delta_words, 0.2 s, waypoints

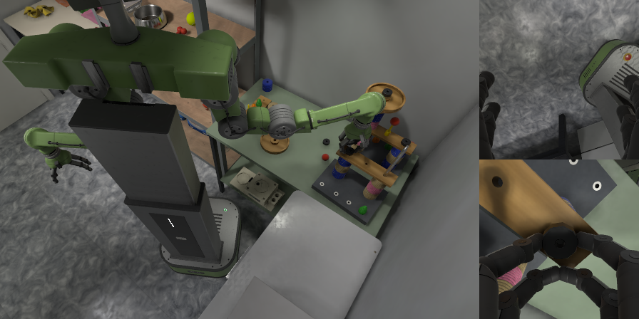R 420 982 683, 0 100 0, -100 0 -3, 27, tips 18 -20 146, 18 23 146, -18 5 140, -18 -5 140. L -790 1099 657, 0 100 0, 91 0 40, 126, tips 18 74 147, 18 -74 147, -18 -74 147, -18 74 147. Base. Camera 1942, -3 84 54, 100 3 0

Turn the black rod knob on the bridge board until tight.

R right 8 near 2 cw 30 close 15t500537479i500448466m500470479r500530479 L right 0 B500500500
